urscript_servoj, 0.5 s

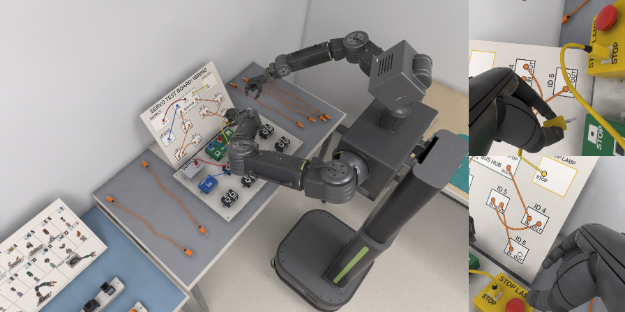R joints 84 36 -108 76 88 -24 41, 638 -116 941, -8 42 -91, 98 17 0, 18, tips 13 18 104, 13 61 105, 6 37 62, -8 34 55, -18 33 50. L joints 74 17 -108 76 18 -47 54, 642 32 883, 40 29 -87, -77 62 -15, 3, tips 13 -27 104, 14 -46 105, 6 -38 53, -8 -36 47, -18 -35 43. Torso joints 789. Base. Camera -21 725 2067, 37 -40 -84, -75 -66 -2
servoj([1.4584, 0.6335, -1.8906, 1.3283, 1.5312, -0.4128, 0.7125]) # right
rq_move(198) # right
set_thumb([0.013, 0.018, 0.104]) # right
set_index([0.013, 0.061, 0.105]) # right
set_middle([0.006, 0.037, 0.062]) # right
set_ring([-0.008, 0.034, 0.055]) # right
set_little([-0.018, 0.033, 0.050]) # right
servoj([1.2904, 0.2942, -1.8773, 1.3230, 0.3101, -0.8200, 0.9495]) # left
rq_move(245) # left
set_thumb([0.013, -0.027, 0.104]) # left
set_index([0.014, -0.046, 0.105]) # left
set_middle([0.006, -0.038, 0.053]) # left
set_ring([-0.008, -0.036, 0.047]) # left
set_little([-0.018, -0.035, 0.043]) # left
set_torso([0.789])
set_base([0.000, 0.000, 0.0000])

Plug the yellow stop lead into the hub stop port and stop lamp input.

set_thumb([0.013, 0.017, 0.104]) # right
set_middle([0.005, 0.037, 0.062]) # right
servoj([1.2757, 0.2081, -1.9957, 1.2886, 0.1287, -0.9623, 0.8434]) # left
rq_move(255) # left
set_thumb([0.015, -0.046, 0.097]) # left
set_index([0.017, -0.028, 0.098]) # left
set_middle([0.006, -0.038, 0.052]) # left
set_base([0.000, 0.000, 0.0001])
